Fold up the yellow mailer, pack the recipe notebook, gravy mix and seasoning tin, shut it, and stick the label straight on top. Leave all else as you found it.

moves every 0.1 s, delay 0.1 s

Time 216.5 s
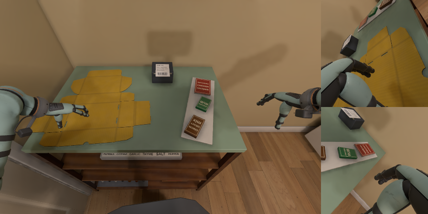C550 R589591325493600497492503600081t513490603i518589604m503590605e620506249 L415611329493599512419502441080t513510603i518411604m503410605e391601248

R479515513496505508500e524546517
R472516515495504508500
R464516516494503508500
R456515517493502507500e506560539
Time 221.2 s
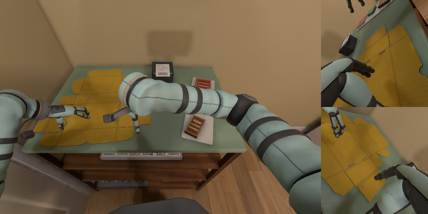C550 R478596320498599488469511594081t513489603i518589604m503629586e556573313 L415615329493599512419502441080t513510603i518411604m503410605e393602247

R502546499 L502525498
R502544498 L502522498
R501537498 L502515499e511508497
R501529498 L501509499
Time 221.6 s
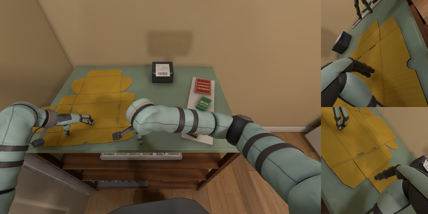C550 R478616319499599488469511594081t513489603i518589604m503629585e558588306 L415626328493599512419502441080t513510603i518411604m503410605e397607244

R501518499 L501506499
R502510500 L501503499
R501504500
hold
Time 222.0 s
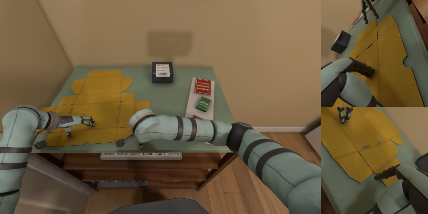C550 R478624320498599488469511594081t513489603i518589604m503629585e560592303 L415628329493599513419502441080t512511603i518411604m503410605e399609243

hold
hold
Lt501500500
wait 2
Lm501500501
R500499500 Lt502499501
Lm501499501
hold
R501499500 L501503499
R500503500 L501505499
